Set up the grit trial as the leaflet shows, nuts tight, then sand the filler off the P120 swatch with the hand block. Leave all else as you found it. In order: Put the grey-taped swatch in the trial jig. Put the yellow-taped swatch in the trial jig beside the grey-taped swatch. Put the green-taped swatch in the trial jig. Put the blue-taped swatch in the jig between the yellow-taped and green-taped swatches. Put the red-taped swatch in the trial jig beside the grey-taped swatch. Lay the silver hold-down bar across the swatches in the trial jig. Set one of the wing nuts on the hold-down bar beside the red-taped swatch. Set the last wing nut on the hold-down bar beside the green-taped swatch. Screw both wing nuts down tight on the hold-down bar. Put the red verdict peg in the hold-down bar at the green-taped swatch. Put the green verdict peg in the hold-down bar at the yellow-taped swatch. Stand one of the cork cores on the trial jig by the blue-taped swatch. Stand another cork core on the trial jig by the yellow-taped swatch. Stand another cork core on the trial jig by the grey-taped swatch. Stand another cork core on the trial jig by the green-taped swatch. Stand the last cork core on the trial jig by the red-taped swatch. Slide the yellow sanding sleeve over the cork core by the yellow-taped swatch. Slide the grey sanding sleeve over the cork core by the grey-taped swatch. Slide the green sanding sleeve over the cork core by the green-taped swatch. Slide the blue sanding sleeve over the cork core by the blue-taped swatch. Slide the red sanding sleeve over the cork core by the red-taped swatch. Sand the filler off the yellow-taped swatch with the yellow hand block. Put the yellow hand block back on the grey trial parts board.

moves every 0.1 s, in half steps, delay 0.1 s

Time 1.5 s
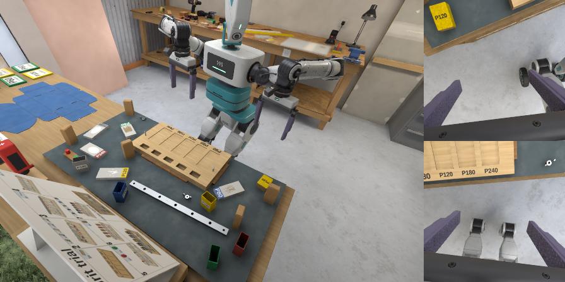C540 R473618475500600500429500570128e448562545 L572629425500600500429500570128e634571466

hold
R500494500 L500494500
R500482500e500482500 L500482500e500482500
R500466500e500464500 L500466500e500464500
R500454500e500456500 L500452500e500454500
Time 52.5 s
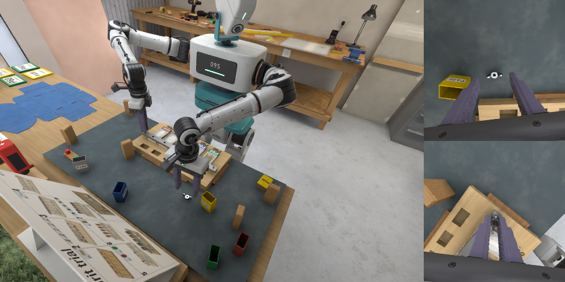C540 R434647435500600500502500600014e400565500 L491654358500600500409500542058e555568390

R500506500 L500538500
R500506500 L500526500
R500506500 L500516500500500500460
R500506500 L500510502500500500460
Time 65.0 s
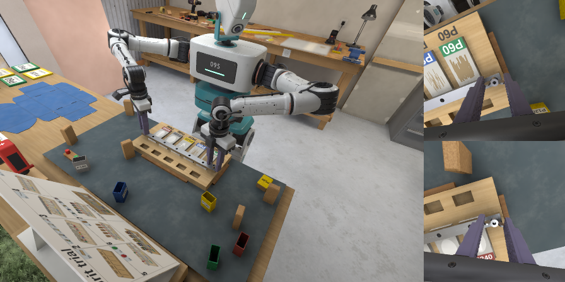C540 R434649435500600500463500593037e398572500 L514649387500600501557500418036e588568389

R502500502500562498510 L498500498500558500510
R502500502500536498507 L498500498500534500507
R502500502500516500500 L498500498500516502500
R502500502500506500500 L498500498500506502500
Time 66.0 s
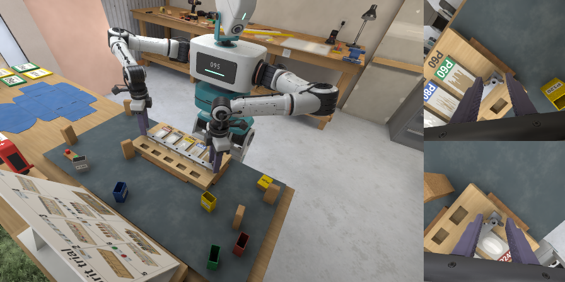C540 R435649435500600500494500600044e398571501 L514649386500600501529501404043e588569388

R500500500500408500500e500502498 L500500500500410500500e498490502
R500500500500392500500 L498500500500392500500
R500500500500392500500 L498500500500392500500
R500500500500392500500e500504498 L500500500500392500500e498490502
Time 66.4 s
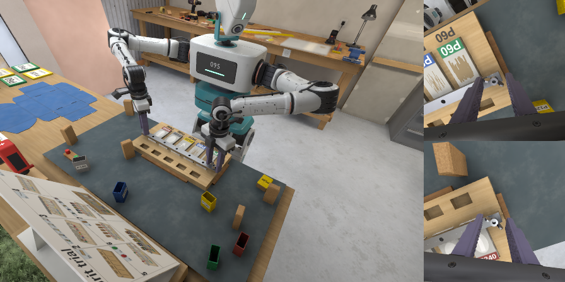C540 R435649435500600500436500577044e398573501 L514649386499600501580501441043e588568389

R500500500500392500500 L502500500500390500500
R500500500500390500500 L500500500500390500500
R500500500500390500500 L500500500500392500500e496488504
R500500498500392502500e500498500 L500500500500392500500
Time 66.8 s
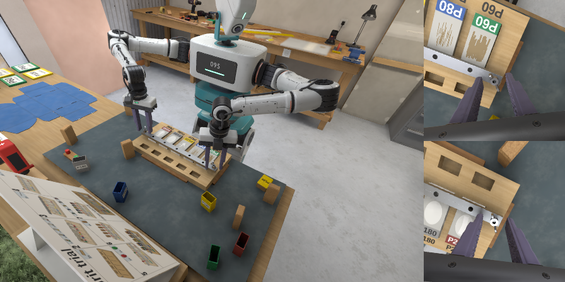C540 R435649435501600500400501505044e398574501 L514649386499600500598501518043e588565389

R500500500500392502500 L500500502500392500500
R500500500500392500500 L500500500500390500500
R500500500500392500500 L500500500502390500500e494488503
R500500500500390500500 L500500500502392500500
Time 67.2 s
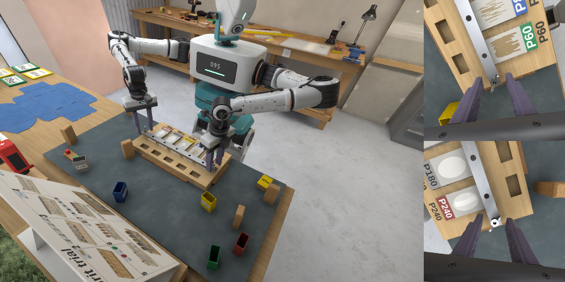C540 R435649435500600500427500431044e398575500 L514649386499600499554501584043e587563390

R500500500500390500500e500498500 L500500500500392500500
R500500500500392500500 L500500500500390498500
R500500500500392500500 L500500500500390498500e492484503
R500500500500392500500 L500500500500392500500
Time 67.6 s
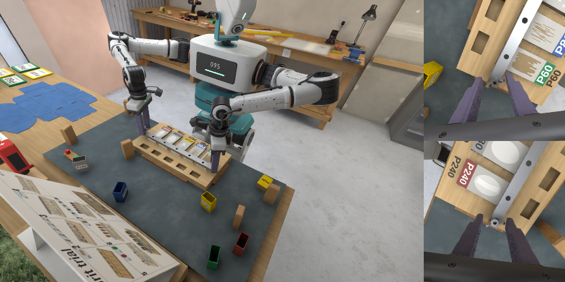C540 R435649435500600500501500400044e398576500 L514649386500600499475501597043e585560390

R500500500500392500500 L500500500500392500500e495482505
R500500500498392500500 L500500500500392500500
R500500500498390500500e500500502 L500498500500392500500
R500500500500390500500 L500500500500390500500
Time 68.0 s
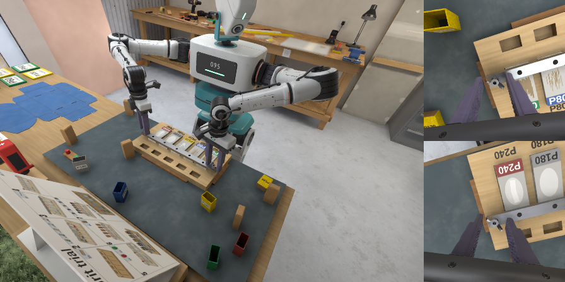C540 R435649435500600500573500432044e398577501 L514649386501600499412501548043e584557391

R500500500500396500500 L502500500500394500500e504506498
R500500500500416500500 L500500500500416500500
R500500500500440500460 L500500500500440502460
R500500500500464500460 L500500500500464502460
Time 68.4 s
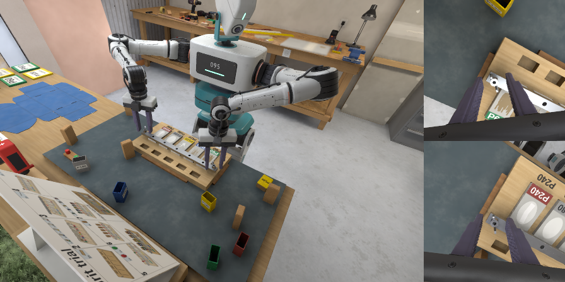C540 R435649435500600500600500495044e398578501 L514649386501600500402501481043e585557391

R500500500500484500460 L500500500500484500460
R500500500500494500500
L500500500500498500500
R500500500500500500471 L500500500500500500462
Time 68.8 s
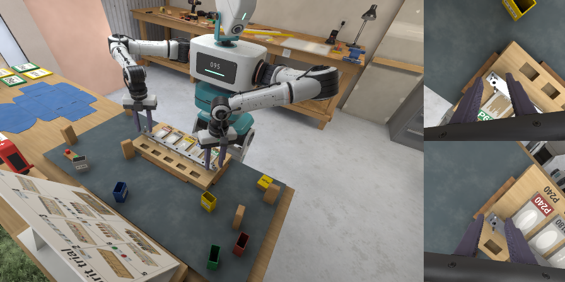C540 R435649435500600500600500508018e398578501 L514649386501600500405501469027e585557391

hold
hold
hold
R500500500500550500500e500490502 L500500500500544500500
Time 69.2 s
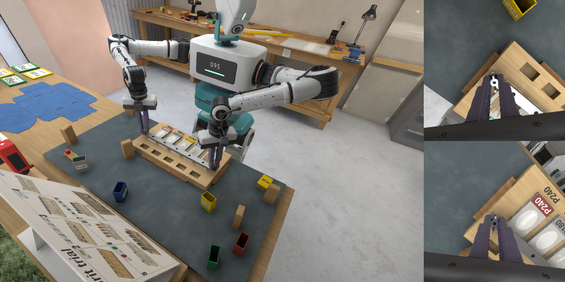C540 R435649435500600500600500507014e398578501 L514649386501600500405501469014e585557391

R500500500500598500500 L500500500500590500500
R500500500500616500500 L500500500500608500500e504512496
R500500500500616500500 L500500500500610500500
R500500500500618500500e500492502 L500500500500610500500
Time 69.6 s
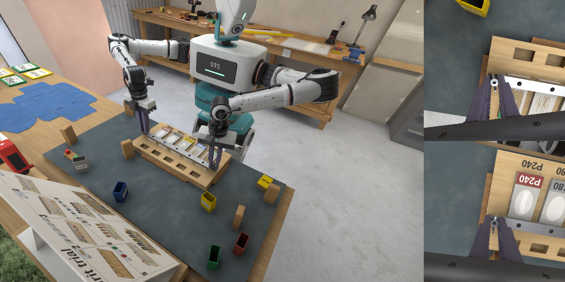C540 R435649435500600500575500434014e398577500 L514649386500600499409501541014e586560390

R498500500500618500500 L500500498500610500500
R498500500500616500500 L500500498500608500500e504512496
R498500500500616500500 L500500498500608500500
R498500502500618500500 L500500498500610500500e502506498
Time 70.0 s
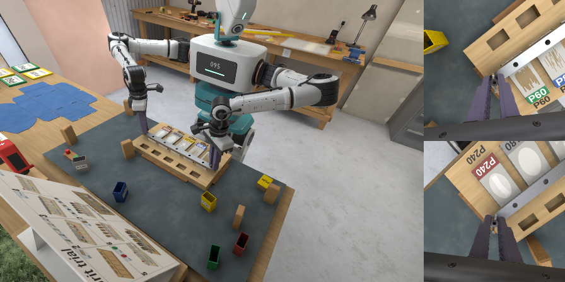C540 R435649435500600500497500400014e398576500 L514649387500600500468500595014e587563390

R498500502502618500500 L500500498500610500500
R498500502502618500500e502490498 L500500498498608500500
R498500502502618500500 L500500498498608500500
R500500502502618500500 L500500498500610500500e502508498
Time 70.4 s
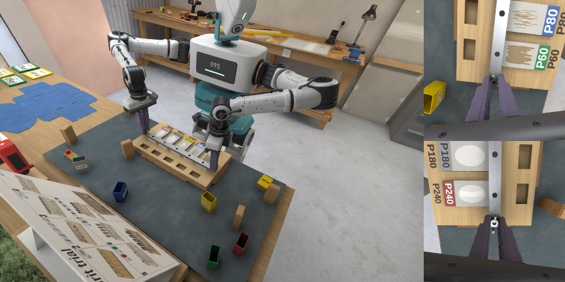C540 R435649435500600500421500439014e398575500 L514649387500600500547500588014e587566389

R500500502502618500500 L500500498500610500500
R500500502502616500500e502492500 L500500498498610502500e502506498
R500500502500616500500 L500500498500608502500
R500500502500618500500 L498500498500608500500
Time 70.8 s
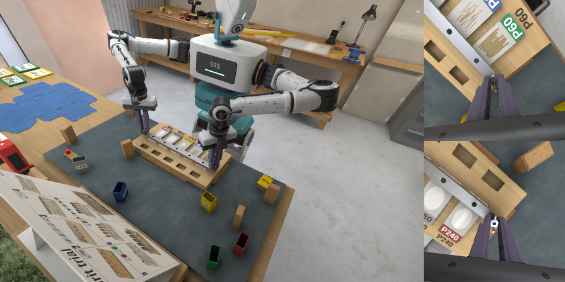C540 R435649435500600500402500522014e398573500 L514649387500600501597500525014e588567389

R500500502502618498500e502492500 L498500498498610500500e500508498
R502500502502618498500 L498500498498610502500
R502500502500612500500 L498500498500606502500e502502500
R502500502500588500500 L498500498500584502500
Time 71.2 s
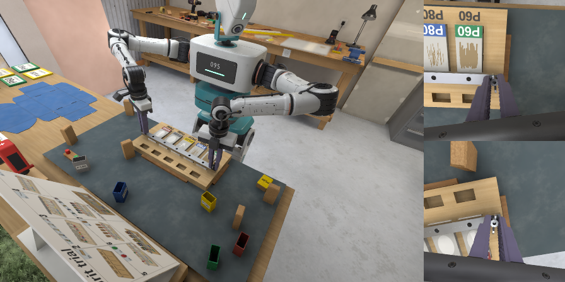C540 R434649435500600500454500589014e398572500 L514649387500600501585500447014e588569388

R502500502500562500530 L498500498500560502530
R502500502500536498500 L498500498500536502500
R502500502500518498500 L498500498500518500500
R500500500
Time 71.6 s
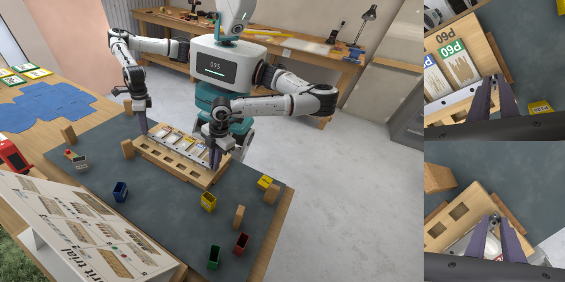C540 R435649435500600500484500599043e398572501 L514649386500600501564500424024e588570388

hold
hold
hold
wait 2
R500500500500454500500e502496496 L500500500500454500500
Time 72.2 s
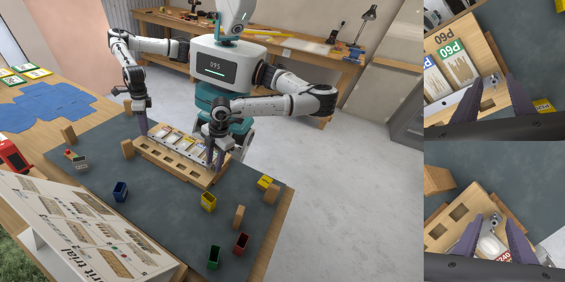C540 R435649435500600500484500599044e398572501 L514649386500600501564500423044e588570388

R500500500500408500500 L500500500500410500500
R500500500500392500500 L500500500500392500500e502490502
R500500500500390500500 L500500500500392500500
R500500500500390500500e500504500 L498500500498392500500e500488502
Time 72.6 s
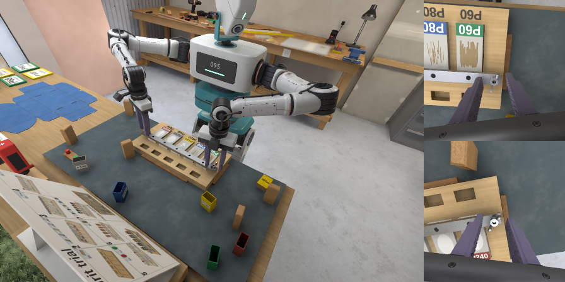C540 R435649435500600500421500562044e398573500 L514649386500600501599500487044e588568389

R500500500500390500500 L500500500500392500500
R500500500500390500500 L500500500500390500500e498490502
R500500500500390500500 L500500500500390500500
R500500500500390500500e500502500 L500500500500392500500e496488502
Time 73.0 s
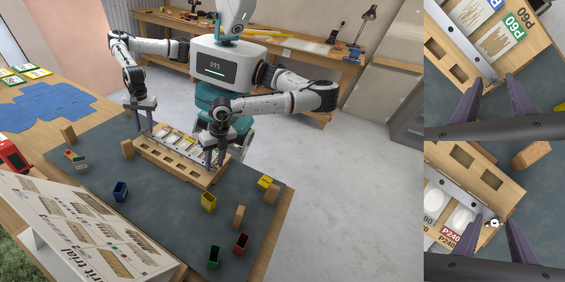C540 R435649435500600500401501484044e398574500 L514649386499600500577501563044e588566389

R500500500500390502500 L500500500500392500500
R500500500498390502500 L500500500500392500500
R500500500500390500500e500504502 L500500500500392500500e494486503
R500500500500390500500 L500500500500390500500
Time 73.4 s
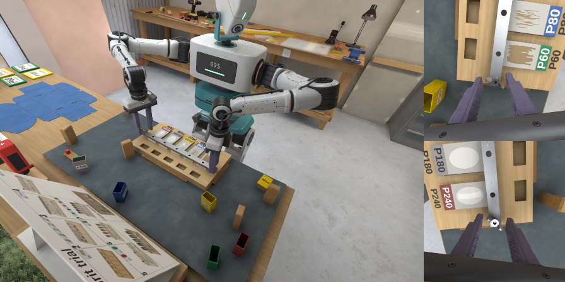C540 R435649435500600500445500416044e398575500 L514650386500600499507501600044e587564389

R500500500500390500500 L500498500500390500500
R500500500500390500500e500502500 L500500500502392500500e498490502
R500500500500390500500 L500500500502392500500
R500500500500390500500 L500500500500392500500e494486503
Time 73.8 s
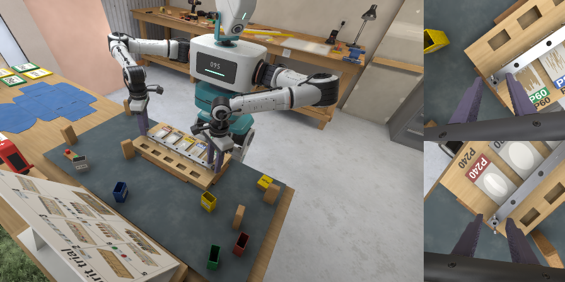C540 R435649435500600500525500403044e398576500 L514649386500600500432500573044e586562390

R500502500500390500500 L500500500500392500500
R500500500500390500500e500502502 L500500502500392500500e496486504
R500500500500390500500 L502500500500390500500
R500500500500390500500 L500500500500390500500e495484505
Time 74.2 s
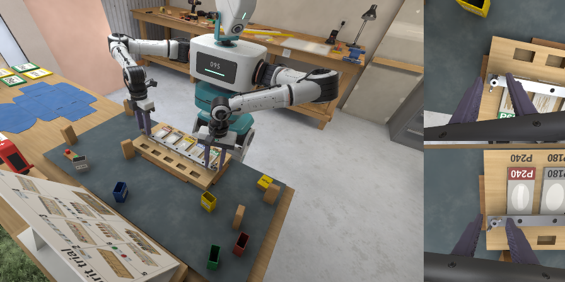C540 R435649435500600500588500453044e398577500 L514649386501600499400501500044e585559391

R500500500500394500500 L500500500500396500500
R500500500500414500500e500500500 L500500500500416500500
R500500500500440500460 L500500500500440500460
R500500500500464500460 L500500500500464500460
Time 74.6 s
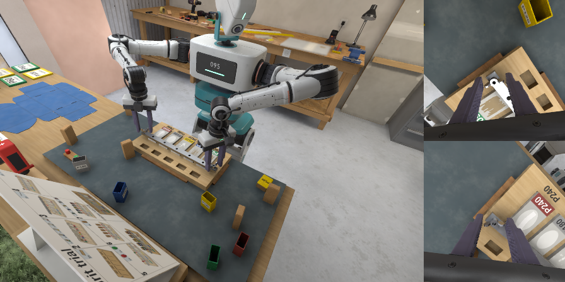C540 R435649435500600500599500515044e398578500 L514649386501600500420501441044e584556392

R500500500500482500460 L500500500500484500460
L500500500500494500500
R500500500500500500460
R500500500500500498490 L498500500500500500490
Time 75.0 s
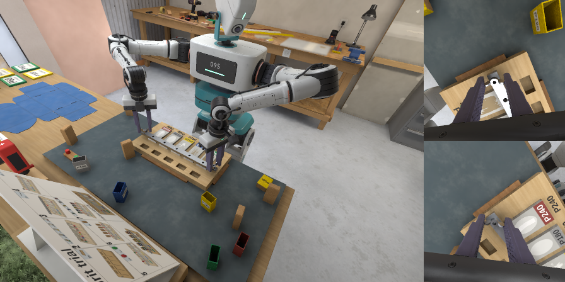C540 R435649435500600500597500523037e398578500 L514649386501600500425501434036e584556392

R500500500500500500490 L498500500500500502490
R500500500500500500490 L498500500500500502490
hold
hold
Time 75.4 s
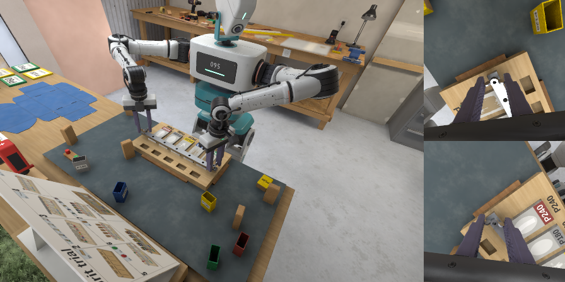C540 R435649435500600500597500523037e398578500 L514649386501600500425501434036e584556392

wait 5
R500500500500550500500 L498500500500546500500e500500500
R500500500500598500500 L498500498500592500500
R500500500500616500500e500492502 L498500498500608500500
R500500500500618500500 L498500500500610500500
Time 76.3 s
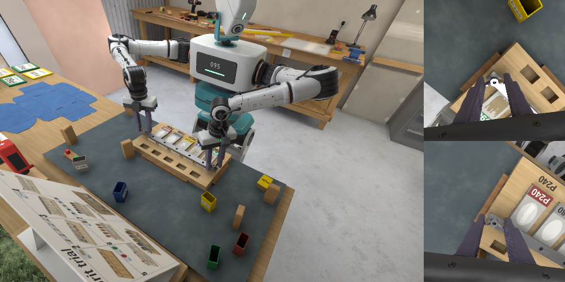C540 R435649435500600500594500466037e398577500 L514649386501600500402501482036e585558391

R500500500500618500500 L500500500500612500500e506512497
R500500500500618500500 L500500498500610500500
R498500500500618500500e500494502 L500500498500610500500
R498500500500618500500 L500500498500610500500
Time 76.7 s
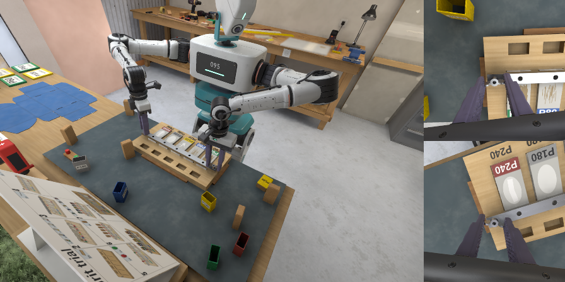C540 R435649435500600500533500406037e398577500 L514649386500600500420501560036e586561390

R498500500500618500500e500492500 L500500498500610500500e504508498
R498500502500618500500 L500500498500608500500
R498500502500618502500 L500500498500608500500
R498500502502618502500e502492500 L500500498500610500500e504512496
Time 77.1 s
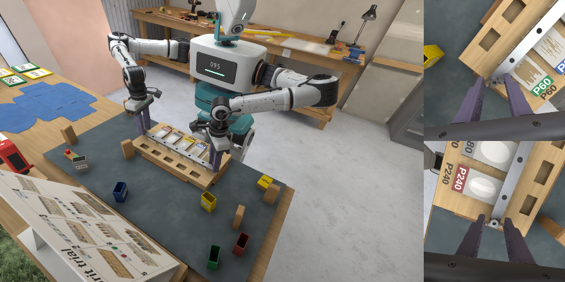C540 R435649435500600500448500415037e398576500 L514650387500600500489501599036e587564389

R498500502500618500500 L500500498500610500500
R500500502500620500500 L500500498500610500500e504508498
R500500502502618500500 L500500498500610500500
R500500502502618500500e502490498 L500500498500608500500e504508498
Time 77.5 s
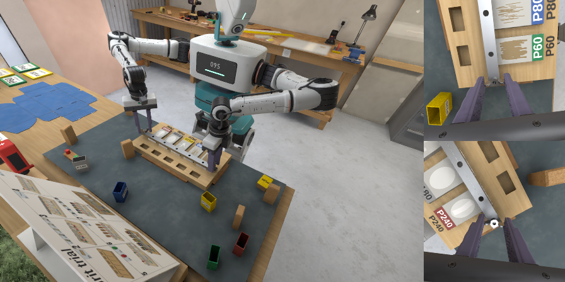C540 R435649435500600500401500487037e398575500 L514650387500600500566500575036e587566389

R500500502500618500500 L500500498500608500500
R500500502500618500500 L500500498500610500500e502508498
R500500502500618498500 L498500498500610500500
R502500502500614498500e502490500 L498500498500606500500
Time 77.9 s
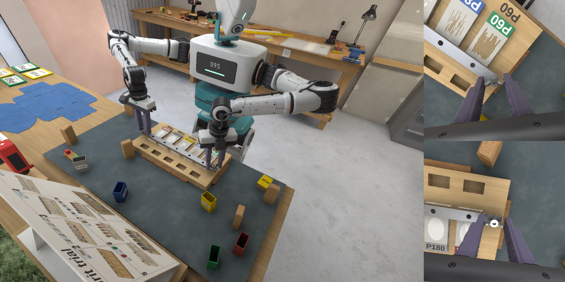C540 R434649435500600500427500568037e398573500 L514650387500600500600500503036e588568389

R502500502500590498500 L498500498500584500500
R502500502500562498510 L498500498500560500510e500500500
R502500502500536498507 L498500498500536502507
R502500502500518500500 L498500498498518502500
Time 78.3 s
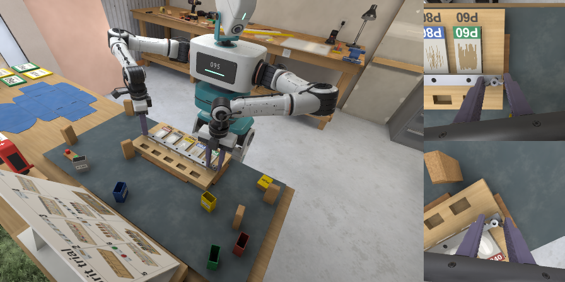C540 R434649435500600500470500595037e398572500 L514650387500600501590500456036e588569388

hold
hold
hold
hold
hold
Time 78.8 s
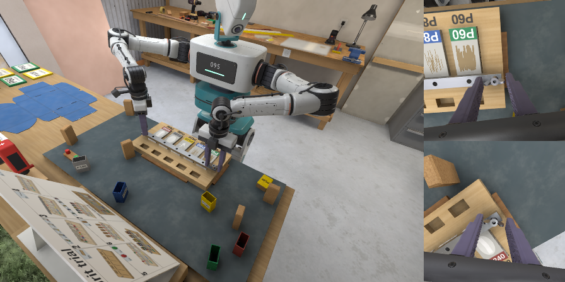C540 R435649435500600500472500596044e398572500 L514650386499600500589501454043e588569389

hold
R500500500500454500500 L500500500500454500500
R500500500500410500500 L500500500502408500500e498490502
R500500500500394500500 L500500500502392500500
R500500500500392500500e500500500 L500498500500392500500
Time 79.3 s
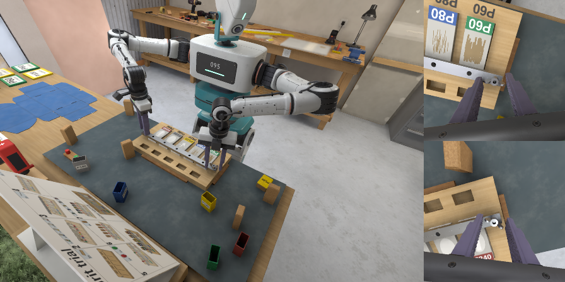C540 R435649435500600500427500569044e398573500 L514650386499600500600501506043e588568389

R500500500500392500500 L500500500500392498500
R500500500500392500500 L500500500500392500500
R500500500502392500500 L500500500500392500500e500490502
R500500498500392500500 L500500500500390500500
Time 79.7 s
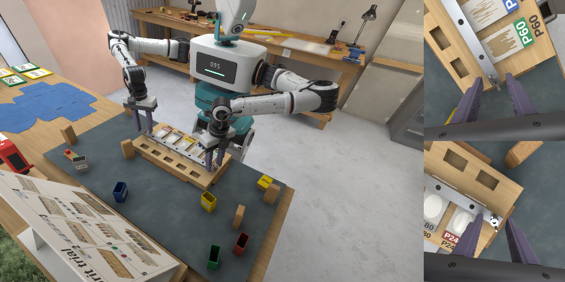C540 R435649435500600500400500494044e398574500 L514650386499600500564501576043e588566389

R500500500500390500500e500502500 L500500500500390500500e494486503
R498500502500392500500 L500500500500392500500
R500498500500392500500 L500498500500392500500
R500500500500392500500e500502500 L502500500502392500500e496490502
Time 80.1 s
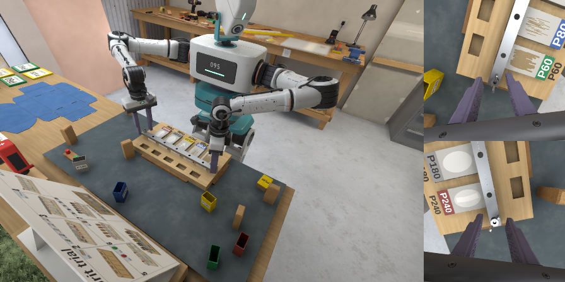C540 R434649435500600501436501423044e398576500 L514649386500600499488501599043e587564390

R500500498498392500500 L500500500502392500500
R500500500498392500500 L500500500500390500500e492484503
R500502500500392500500 L500502500500390500500
R500502500500392502500 L500500500500392500500
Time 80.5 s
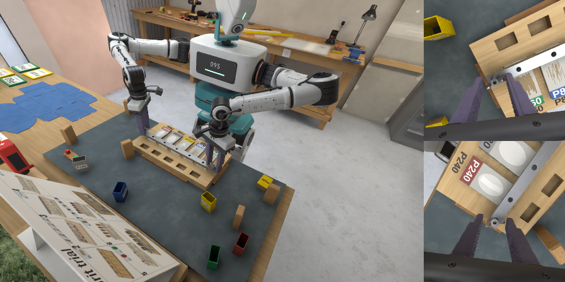C540 R434649435500600500511500401044e398576500 L514650386500600499419500559043e586561390

R500500500500392500500e500500500 L500500500500392500500e493484505
R500498500500392500500 L500500500500392500500
R500498500500392500500 L500500500500390500500
R502500500500390500500e500502502 L500500500502390500500e496486504
